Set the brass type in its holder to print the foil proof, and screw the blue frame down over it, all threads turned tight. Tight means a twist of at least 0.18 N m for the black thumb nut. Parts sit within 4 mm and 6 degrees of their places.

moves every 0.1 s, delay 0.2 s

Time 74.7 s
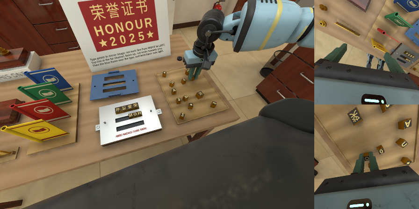C559 R544603345500600500401500483015e611537309 L394556273500600500585500553110e369523204 E480558

R485484489500509500500
R473491481500516500500e485490507
R462496473500523500500
R454498467500528500500
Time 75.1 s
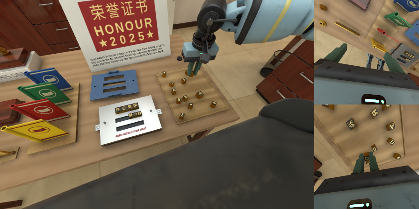C559 R535597339500600500400500501015e608533310 L394556273500600500585500553110e369523204 E480558

R451501464500530500500
R451501464500530501500e459491513
R450500464499530501500
R451499465499530501500
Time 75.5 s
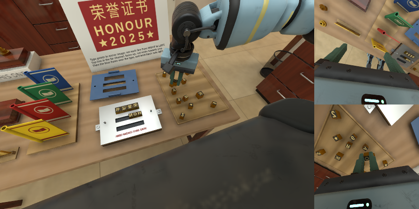C559 R517596325500600501408500539015e592529316 L394556273500600500585500553110e369523204 E480558

R451500465500530501500
R451501465500530501500
R451500465500530501500e446492499
R453500466500529501500
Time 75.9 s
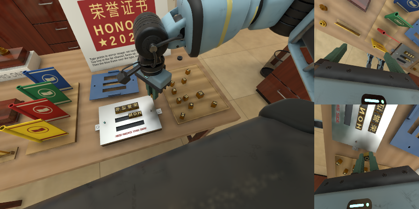C559 R492596307500600500439500580015e569527320 L394556273500600500585500553110e369523204 E480558

R461500471500524501500
R471501478500519500500
R482505487500512500500
R490511493500506501500
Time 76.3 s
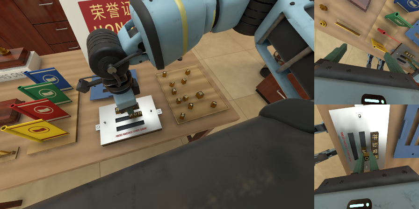C559 R477597297501600500467500594015e549526317 L394556273500600500585500553110e369523204 E480558

R496511497500503501500
R499508499
R500505500
hold
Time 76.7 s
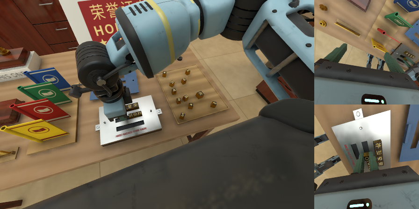C559 R475601295500600500473500596015e546528317 L394556273500600500585500553110e369523204 E480558

R500501500
hold
hold
hold
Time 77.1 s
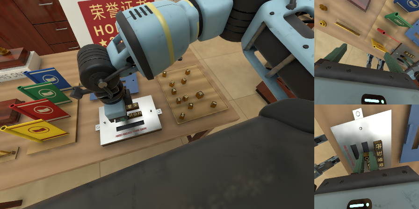C559 R475602295500600500473500596015e546528317 L394556273500600500585500553110e369523204 E480558

hold
R502502501
R504504502
R504506502
R502507501
R501506501
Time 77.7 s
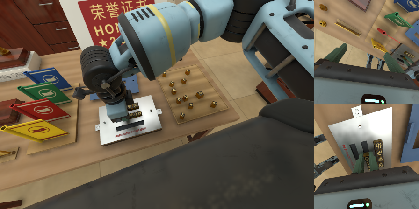C559 R476604295500600500473500596015e547529317 L394556273500600500585500553110e369523204 E480558

R501504501
R501503501
R501502500
hold
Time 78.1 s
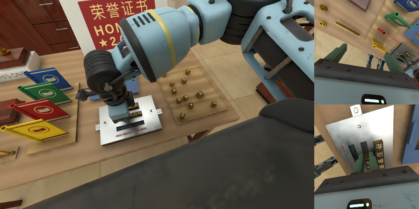C559 R476605296500600500473500596015e547530317 L394556273500600500585500553110e369523204 E480558

hold
hold
R501502500500501500510
R501502500500501500508
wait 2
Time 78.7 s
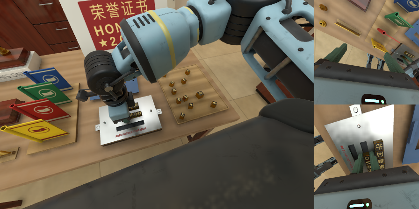C559 R476606296500600500474499596024e547531318 L394556273500600500585500553110e369523204 E480558

R500495500
R500488500
R502485502500497500500
R505487505500492499500
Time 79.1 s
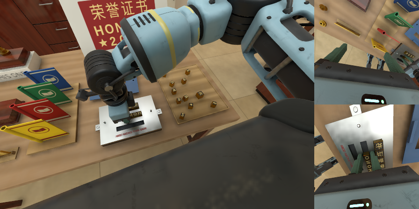C559 R476603296500600500474499596023e547529317 L394556273500600500585500553110e369523204 E480558

R512491511500483499500e514494502
R521496520500472500500e526499505
R528499525500463500500e534502506
R530499528500459500500
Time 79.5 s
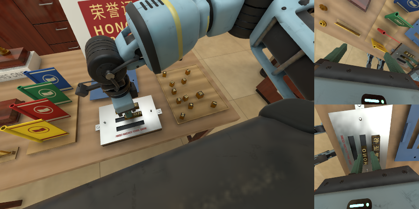C559 R482599301500600500449500586023e554528319 L394556273500600500585500553110e369523204 E480558

R531500529500457499500
R531500529500457499500
R531499529500457499500
R532499529500456499500e533503498
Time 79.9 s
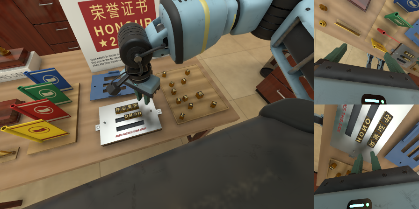C559 R495600313500600500408500539023e570530320 L394556273500600500585500553110e369523204 E480558

R532499529500456499500e531503497
R531500529500457500500e529503495
R530500528500458500500
R530499527501458499500
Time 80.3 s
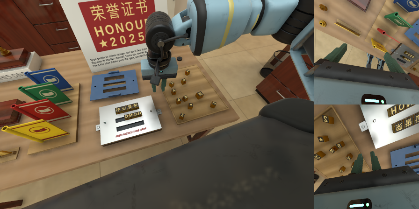C559 R509600326500600500403500474023e584532319 L394557273500600500585500553110e369524204 E480558

R526500524501464499500
R519503517500474499500
R511505510500484500500
R505506505500492500500
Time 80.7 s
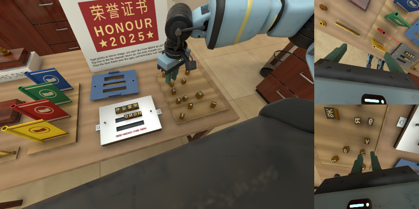C559 R520600336500600500430500429023e593535317 L394557273500600500585500553110e369524204 E480558

R501505502
R500503500
R500502500
hold
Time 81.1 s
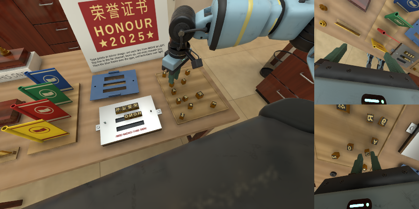C559 R521602337500600500435500424023e594536317 L394557273500600500585500553110e369524204 E480558

hold
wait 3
R499506499
R499511498500499500500
R499512498
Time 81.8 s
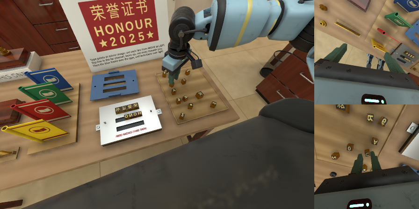C559 R521602337500600500435500424023e594536317 L394557273500600500585500553110e369524204 E480558

R499510500
R500507500
R500504500500500500489
hold
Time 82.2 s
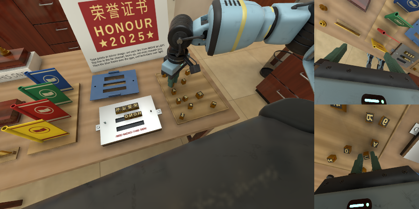C559 R521607337500600500435500424023e594539317 L394557273500600500585500553110e369524204 E480558

R500500500
hold
R500499500500500500495
R500492500e501491499
R500484500e501490499
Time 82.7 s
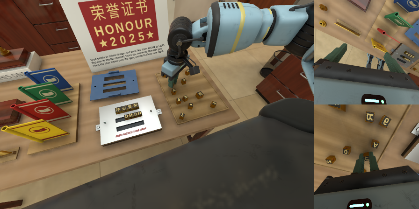C559 R521607337500600500435500424015e594539317 L394557273500600500585500553110e369524204 E480558

R498479499500502500500e501490499
R496478496500505500500
R488483490500515500500
R479491482500526500500
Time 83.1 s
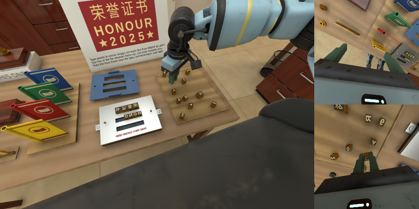C559 R520599336500600500433500426015e594534316 L394556273500600500585500553110e369523204 E480558

R471496476500534500500
R467499472500540500500e470493506
R466500470500543501500e468492505 Le500499499
R465500471500543501500e467494504
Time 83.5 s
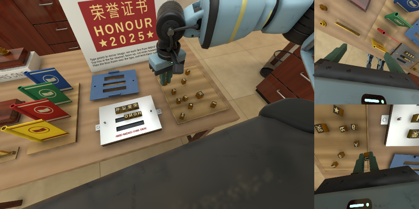C559 R509597326501600500406501467015e584532319 L394557273500600500585500553110e369524204 E480558

R466501470499543501500e464494502
R465500470500543501500
R466501470500543501500
R465498471500543501500
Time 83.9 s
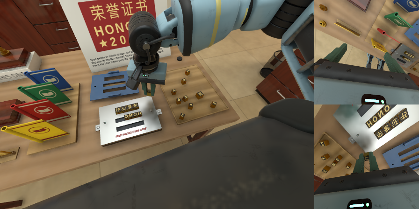C559 R493596313501600500405501531015e568527320 L394556273500600500585500553110e369523204 E480558

R466500471499543501500
R467500471500542501500e461492492
R471500475500536500500
R477501481500529500500
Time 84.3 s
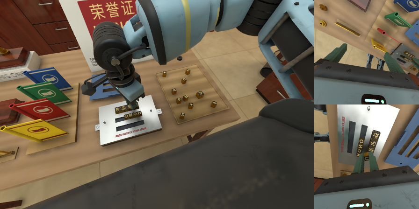C559 R478597300500600500443500582015e551525317 L394556273500600500585500553110e369523204 E480558

R485506487500519501500
R492510493500510501500
R497511497499505500500
R499509499500502500500
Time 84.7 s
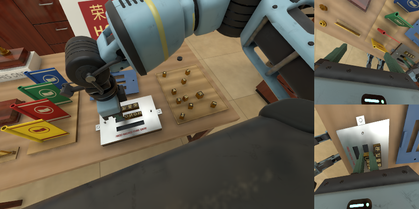C559 R471599294500600500471500596015e542526315 L394556273500600500585500553110e369523204 E480558

R500505500
R500502500
hold
R500501500
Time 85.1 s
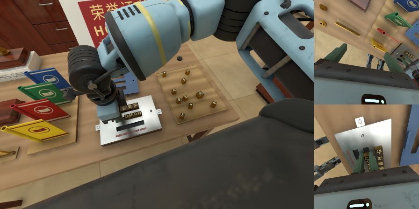C559 R471602294500600500473500596015e541527315 L394556273500600500585500553110e369523204 E480558

hold
hold
hold
R503501502
R505504503
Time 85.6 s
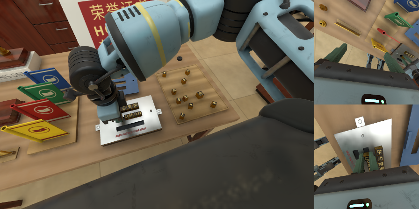C559 R471602294500600500473500596015e541527315 L394556273500600500585500553110e369523204 E480558

R504506502
R501507500
R501507500
R501505500
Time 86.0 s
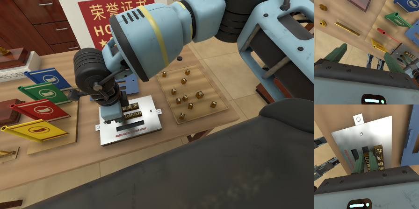C559 R472604295500600500473500596015e543529316 L394556273500600500585500553110e369523204 E480558

R501503500
hold
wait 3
R501502500500500500510
R501502500500500500508
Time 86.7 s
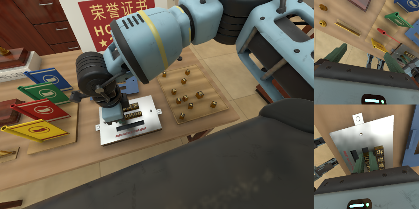C559 R472606295500600500473500596015e542529316 L394556273500600500585500553110e369523204 E480558

hold
hold
R500496500
R500489500
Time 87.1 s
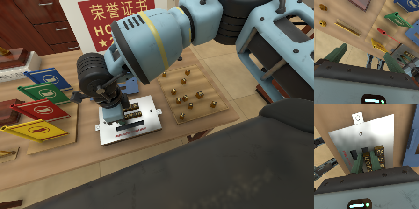C559 R472606295500600500473500596023e542530316 L394556273500600500585500553110e369523204 E480558

R502485501500502500500
R507486503500504500500
R517490507500510500500
R529495513500519500500e529491505
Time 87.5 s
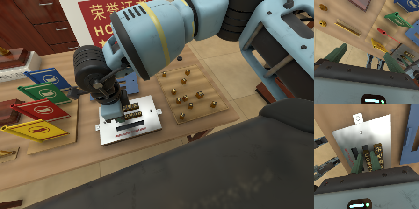C559 R473601295500600500476500597023e545527316 L394556273500600500585500553110e369523204 E480558

R541498518499526500500e542491506
R550499521499531500500e552493505
R555500523500534500500e557495502
R555499523500535500500e557495497
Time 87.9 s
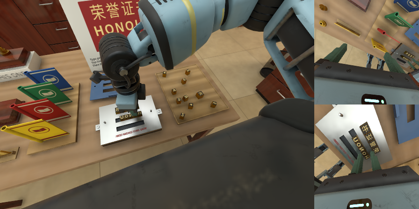C559 R490599302500600500513500599023e563523319 L394556273500600500585500553110e369523204 E480558

R554499523500535499500
R555500523500534499500
R552499522500532500500
R548499520500530500500e548502484
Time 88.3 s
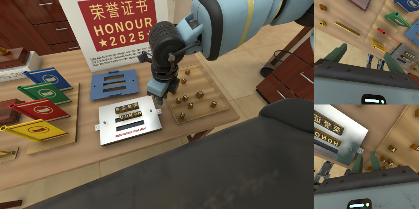C559 R515599312500600500562500579023e589522316 L394556273500600500585500553110e369523204 E480558

R538501515500524499500
R525503510500516499500
R514506506500509499500
R506506504
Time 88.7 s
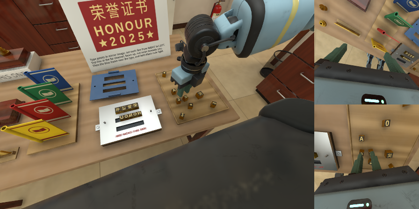C559 R531600319499600500586501551023e605524310 L394556273500600500585500553110e369523204 E480558

R501505502
R500503500500500500500
hold
hold
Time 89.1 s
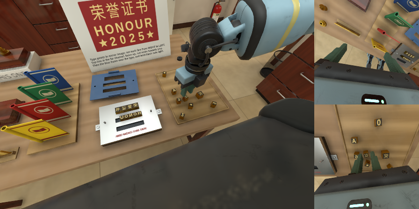C559 R533602320500600500587500548023e606526310 L394556273500600500585500553110e369523204 E480558

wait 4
R500504499
R500508498
R500509498
R500509499
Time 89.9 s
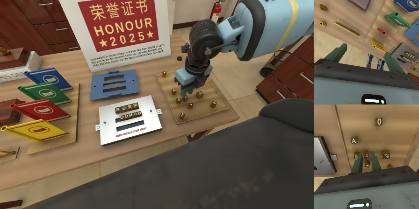C559 R533603319500600500587500548023e606526310 L394556273500600500585500553110e369523204 E480558

R500508499
R500506500
R500504500
R500503500500500500489
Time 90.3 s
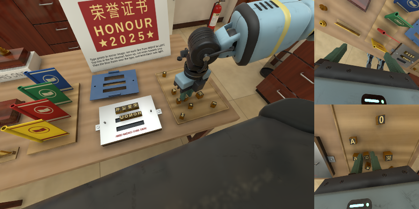C559 R533607319500600500587500548023e605528311 L394556273500600500585500553110e369523204 E480558

hold
hold
hold
R500499500
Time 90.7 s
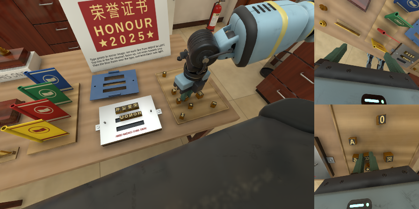C559 R533607319500600500587500548015e605528311 L394556273500600500585500553110e369523204 E480558

R500492500500500500495
R500484500
R498479499500499500500e500488497
R494478498500497500500
R483484493500490500500
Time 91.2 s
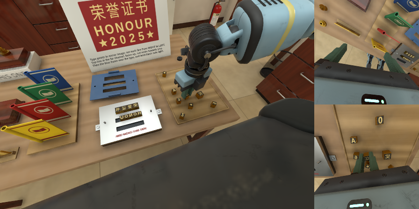C559 R533602319500600500587500549015e606525310 L394556273500600500585500553110e369523204 E480558

R470491488500482500500
R456497483500475499500
R447499480500470500500e447494516
R444500478500468500500e442495513
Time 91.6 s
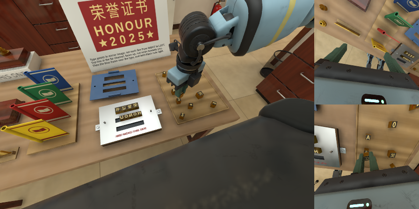C559 R520597314501600500572499569015e594522314 L394556273500600500585500553110e369523204 E480558

R444500477500468500500e441499509
R444500477499468501500e442500504
R444500478499467501500
R445500478500468500500
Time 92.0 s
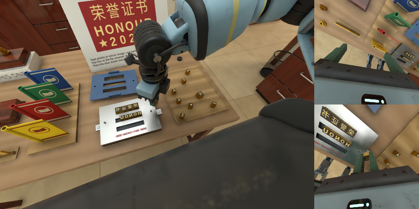C559 R495597304501600500530500595015e568521318 L394556273500600500585500553110e369523204 E480558

R448500479501470500500
R457500482500475501500
R468501487500481501500
R480506493500488501500
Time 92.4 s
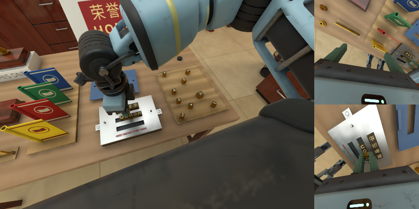C559 R473597295501600500486500599015e545524316 L394556273500600500585500553110e369523204 E480558

R489510496500493501500
R496511499
R499508500
R500504500
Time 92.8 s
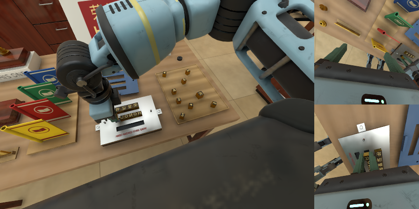C559 R467601293500600500473500596015e539527314 L394556273500600500585500553110e369523204 E480558

R500502500
R500502500
hold
hold
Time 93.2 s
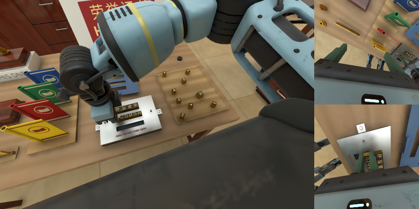C559 R467602293500600500473500596015e538528314 L394556273500600500585500553110e369523204 E480558

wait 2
R502502500
R504504501
R504507501
R501507500
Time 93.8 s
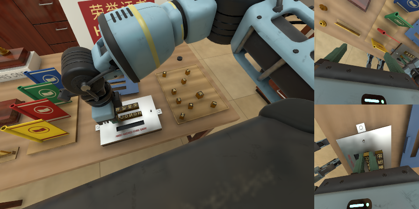C559 R468603293500600500473500596015e539529315 L394556273500600500585500553110e369523204 E480558

R501506500e498499499
R501504500
hold
R501501500
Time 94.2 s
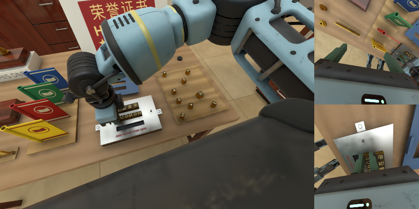C559 R468605293499600500473500596015e539529315 L394556273500600500585500553110e369523204 E480558

hold
R501501500
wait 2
R501501500500500499510
R501501500500500499508
hold
